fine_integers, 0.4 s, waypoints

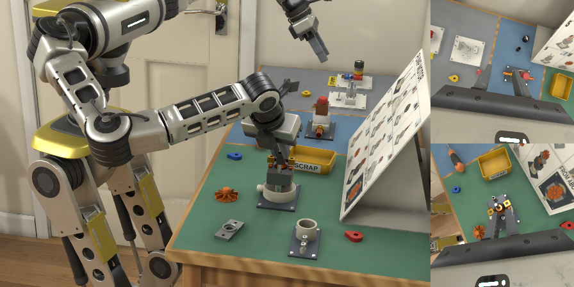R 499 -65 126, 2 57 -82, 100 -3 0, 15. L 428 443 187, 53 13 -84, 24 -97 0, 44. Base. Camera 944 -1324 753, -39 82 -42, 90 43 1
49936,-6474,12611,-19086,-18468,-6037,1464,42807,44273,18682,-29270,-3541,-8650,4371,0,0,0

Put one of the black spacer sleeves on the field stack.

49951,-6525,11707,-19097,-18466,-6040,0,42817,44274,18676,-29270,-3540,-8647,4371,-14,0,1
